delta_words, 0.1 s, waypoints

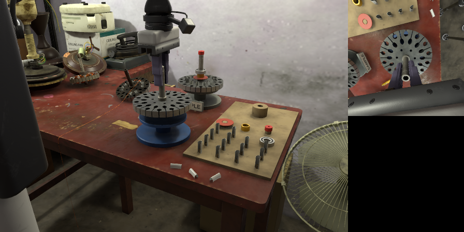R -34 202 673, 1 100 0, -49 0 -87, 15. Base. Camera 354, 0 41 91, 100 1 0

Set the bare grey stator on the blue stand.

R down 4 tipaway 0 close 15 B500499500
